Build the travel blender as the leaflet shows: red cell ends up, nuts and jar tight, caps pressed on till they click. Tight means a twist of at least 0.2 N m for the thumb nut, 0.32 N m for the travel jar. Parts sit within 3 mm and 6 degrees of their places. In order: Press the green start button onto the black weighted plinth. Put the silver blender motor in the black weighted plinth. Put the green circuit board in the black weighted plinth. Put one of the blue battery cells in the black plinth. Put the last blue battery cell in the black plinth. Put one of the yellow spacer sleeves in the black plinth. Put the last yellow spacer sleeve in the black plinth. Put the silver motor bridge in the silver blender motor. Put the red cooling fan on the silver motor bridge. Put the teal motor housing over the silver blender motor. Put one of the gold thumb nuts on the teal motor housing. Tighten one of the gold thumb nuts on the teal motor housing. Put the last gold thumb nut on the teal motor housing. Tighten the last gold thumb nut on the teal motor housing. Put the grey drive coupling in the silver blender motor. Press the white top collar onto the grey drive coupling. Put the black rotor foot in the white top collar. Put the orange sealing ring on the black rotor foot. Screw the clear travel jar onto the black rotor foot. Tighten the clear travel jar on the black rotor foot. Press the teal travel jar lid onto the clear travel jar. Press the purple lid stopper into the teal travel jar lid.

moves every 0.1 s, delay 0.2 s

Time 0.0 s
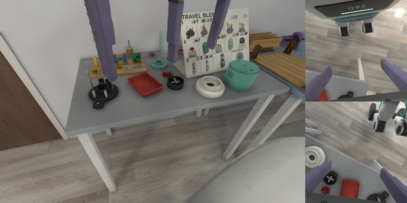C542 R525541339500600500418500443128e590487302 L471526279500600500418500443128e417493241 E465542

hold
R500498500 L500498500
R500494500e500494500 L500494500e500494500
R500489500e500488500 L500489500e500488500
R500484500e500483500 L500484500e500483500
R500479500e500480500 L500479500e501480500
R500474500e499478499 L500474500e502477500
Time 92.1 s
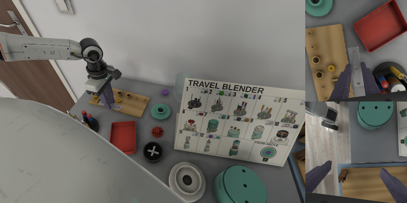C549 R608601242500600500544500590128e619553170 L450626352501600500467501406026e390536311 E536549

L457480474499508501500e477519449
L462488477499507501500e485514457
L469497481499507501500e490508465
L481504488e495504479
L491508494
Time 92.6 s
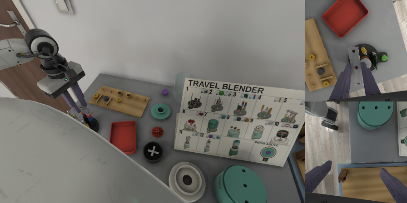C549 R608601242500600500544500590128e619553170 L427614338501600500452501412026e375545283 E536549

L497506498500501501500
hold
hold
hold
hold
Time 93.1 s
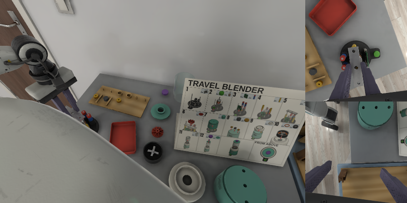C549 R608601242500600500544500590128e619553170 L421616334500600500448500414026e373546277 E536549

L500503501
L500506501
L500507500
L500507500
L500510501
L500515501
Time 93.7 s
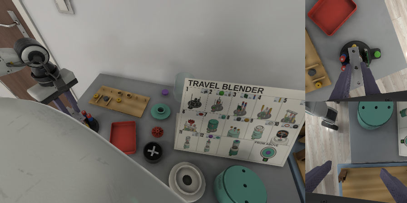C549 R608601242500600500544500590128e619553170 L421619334500600500448500414026e373546277 E536549

L500519500e501502502
L500520499
L500515500
L500509500
hold
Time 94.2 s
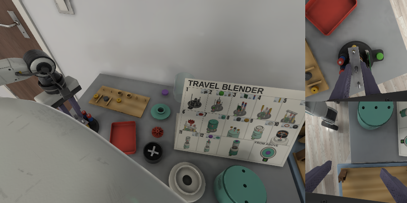C549 R608602242500600500544500590128e619553170 L421628334500600500448500414026e373546279 E536549

hold
L500501500500499500514
L500501500500499500507
hold
hold
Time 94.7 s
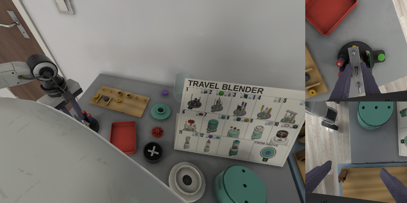C549 R608602242500600500544500590128e619553170 L421630334500600500449500414026e373546279 E536549

hold
hold
hold
hold
L500491500
L500480500
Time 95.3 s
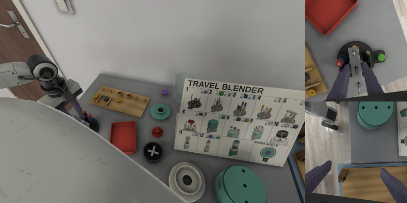C549 R608602242500600500544500590128e619553170 L421630334500600500449500414033e373546279 E536549

L500469500e499503495
L502463500500501500505e500504497
L511471500
L523485499499502500508
L539498499499504500500
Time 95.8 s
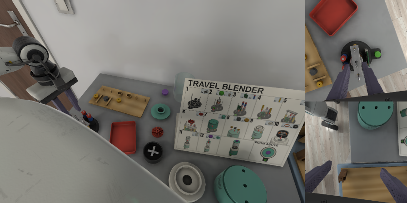C549 R608601242500600500544500590128e619553170 L422616335500600501449501414033e373546277 E536549

L552506498500505500506
L558512498500505500500
L560516498500505499505
L559520498500505499500
L558523498500505499506
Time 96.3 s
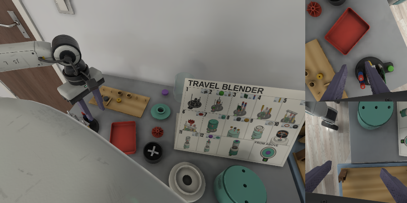C549 R608601242500600500544500590128e619553170 L448617334499600500442500419052e380540297 E536549

L558524498500505499500e554488550
L558524499500505499506e558492544
L558524499500505498500e562499536
L557524498500504498504e561503528
L552522499500504499500
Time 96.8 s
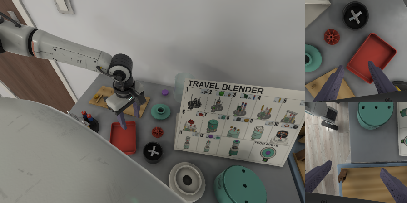C549 R608602242500600500544500590128e619553170 L480630332499600500434499425064e408533327 E536549

L545519499500504499500
L533513500500503498500
L519507501
L509503501501501499500
L503501500501500499505
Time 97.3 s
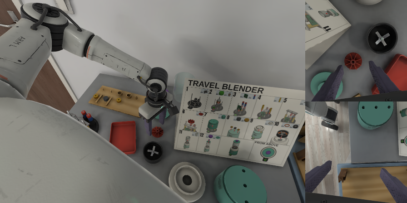C549 R608601242500600500544500590128e618553170 L503640331500600499429499429068e437537337 E536549

hold
hold
hold
L500500501500500500505
L500500501500500500497
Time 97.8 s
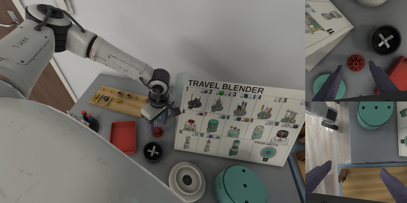C549 R608601242500600500544500590128e619553170 L505641331500600500429500429072e439537337 E536549

L500500500
hold
hold
L500508500
L501516499500501501500
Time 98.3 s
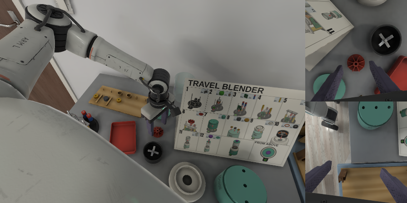C549 R608601242500600500544500590128e619553170 L505641331501600500429500429070e439537337 E536549

L501517499
L501514500
L500510500
L500505501
hold
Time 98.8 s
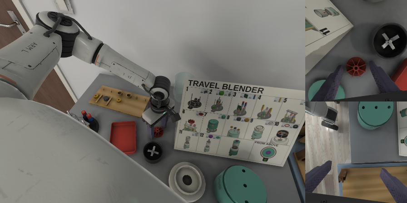C549 R608601242500600500544500590128e619553170 L505648331500600500429499430070e442541337 E536549

L500500500
L500500499500500500460
L500500500500499500460
L500500500500500500460
hold
L500500500500500500460
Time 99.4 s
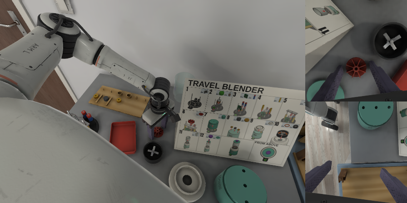C549 R608601242500600500544500590128e619553170 L505649331500600500429500429068e442542337 E536549

L500500500500500500490
L500500500500500500490
L500500500500500500490
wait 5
L500491500
L498481500500499500500
L488474500500497500500
L475472501500494500500e468483496
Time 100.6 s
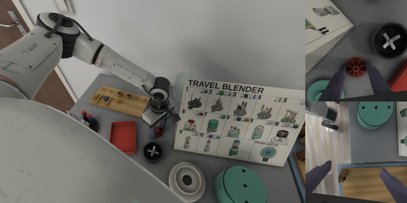C549 R608601242500600500544500590128e619553170 L505647331500600500429500430051e441541337 E536549

Re500499501 L459473502500490500500e453483490
L447476502500488500500
L442478502499486501500
L440478502499486501500
L440477502499486501500
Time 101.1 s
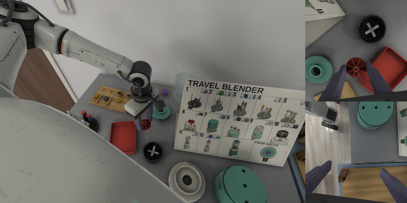C549 R608601242500600500544500590128e619553170 L488633332501600501440501420051e419533332 E536549

L441477502500486501500
L441478502500486502500
L440479502499486502500
L439484502499485501500e468521443
L438490502500485501500e476522444
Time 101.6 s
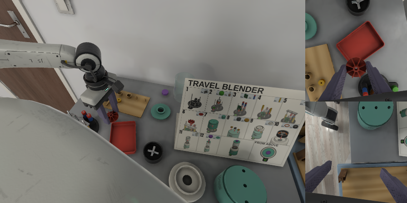C549 R608601242500600500544500590128e619553170 L455620333501600500463501407051e386537307 E536549

L445495502500487501500
L455500502500490502500
L470505502500493502500
L484508501
L494506501
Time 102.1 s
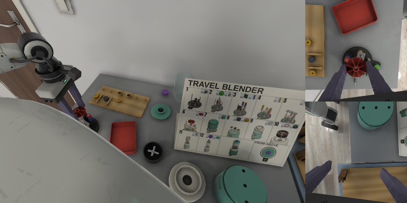C549 R608601242500600500544500590128e619553170 L425615334501600500488500401051e374547279 E536549

hold
hold
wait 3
L501500500
hold
hold
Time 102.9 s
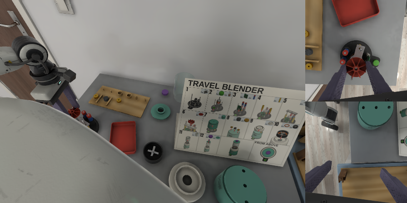C549 R608601242500600500544500590128e619553170 L421617334500600500490500400051e373546277 E536549

hold
L499502500
L499505500499499500500
L500506500
L500506500500500500500e500503499
L500510500e500504499
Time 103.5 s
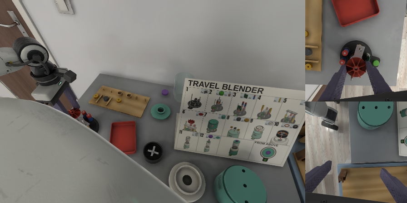C549 R608601242500600500544500590128e619553170 L421618334500600500491499400051e373546277 E536549

L500514500
L500517500
L500517500
L500513500
L500507500
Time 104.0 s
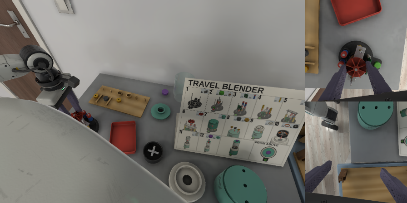C549 R608601242500600500544500590128e619553170 L421624334500600499491499400051e373546278 E536549

L500503500
hold
hold
L500500500500500500514
L500500500500500500510
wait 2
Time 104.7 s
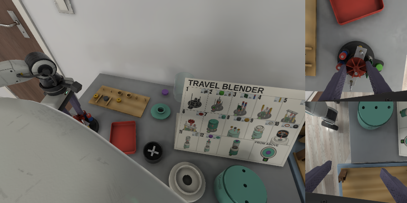C549 R608601242500600500544500590128e619553170 L421628334500600500491500400051e373546279 E536549

hold
hold
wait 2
R502500497500507500500 L500492500
R504500492500516500500 L501483500501500500504e500503496
R508500486500528500500 L505477498e500504496
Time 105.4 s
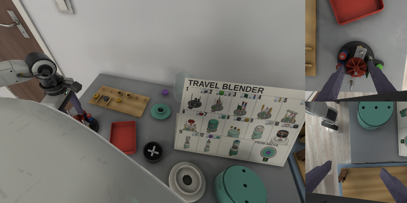C549 R608601242500600500544500590128e619553170 L421628334500600500491500400061e373546279 E536549

R511500481500538500500 L512475495500500500506
R512500479500543500500 L526484489
R511500478500545500500 L541495483500500500505e505495522
R512499478500546500500 L549500480e509495531
R512499478500545500500 L553500478499500500506
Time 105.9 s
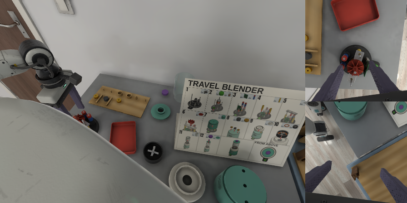C549 R613602234500600500586500551128e617547160 L428618332500600500491500400067e374546280 E536549

R512500479500542500500 L555500477
R510501481500538500500 L555501476499500499506
R508500487500528500500 L555501477
R504500492500516500500 L556501477500500499505
R502500496500507500500 L556501477e564477554
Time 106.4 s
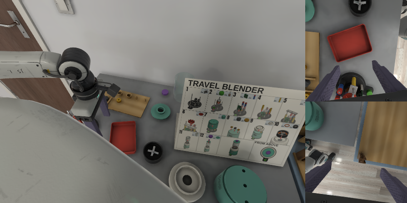C549 R619601222500600500595500470128e611536148 L457618320499600500491500400084e385538305 E536549

L556501477499500499506e570478546
L556500478
L556501477499500499505
L556501477
R500500500500500500500 L557500477500500498506e570498508
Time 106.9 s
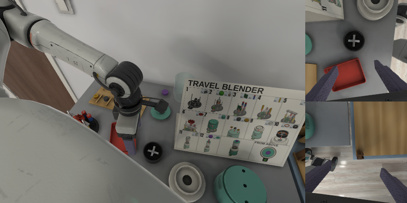C549 R620601220500600500590500456128e610533146 L487618307499600500491500400095e422527333 E536549

L557500478e568499500
L557501478500500499505e564502495
L557501477e562504489
L557500477499500499506
L557500478
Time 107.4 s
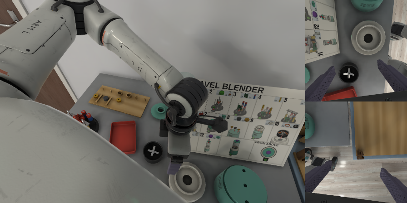C549 R620601220500600500590500456128e610533146 L518619294499600501491501400111e462526336 E536549

L556501478500500498505
L556501478
L556501478500500499505
L551502481
L543502484
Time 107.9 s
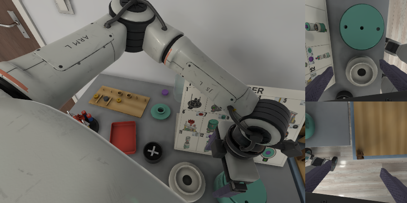C549 R620601220500600500590500456128e610533146 L549620281499600500492500400122e492531324 E536549

L530500489
L518500494
L510500499
L504500500
hold
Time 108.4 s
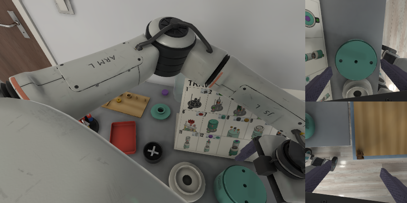C549 R620601220500600500590500456128e610533146 L568620273499600500492500400127e507535311 E536549

hold
hold
hold
R500500501
hold
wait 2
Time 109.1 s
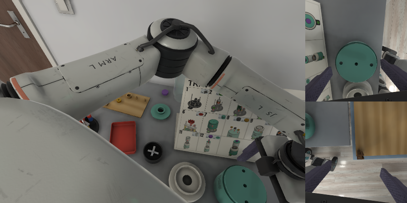C549 R620601220500600500590500456128e610534146 L569620273500600500492500400127e507535310 E536549

L500507500
L501513500500501500500
L501514499
L500512499
L500508500
L500504500
